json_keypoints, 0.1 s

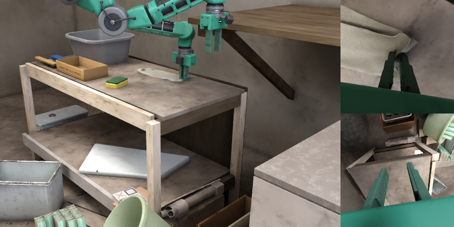R 230 -427 872, 0 0 -100, -100 -8 0, 41. L 451 -54 635, 0 4 -100, 11 -99 -4, 13. Base. Camera -850 -1354 1181, 64 68 -36, 73 -68 0
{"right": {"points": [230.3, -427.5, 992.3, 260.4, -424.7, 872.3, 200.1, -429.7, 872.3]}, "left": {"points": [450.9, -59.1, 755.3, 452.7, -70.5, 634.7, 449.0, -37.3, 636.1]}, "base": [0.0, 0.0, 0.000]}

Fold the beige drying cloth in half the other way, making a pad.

{"right": {"points": [230.0, -427.4, 992.3, 260.2, -424.8, 872.4, 199.8, -429.7, 872.3]}, "left": {"points": [449.0, -55.5, 750.7, 450.0, -63.1, 630.1, 446.9, -34.9, 631.6]}}
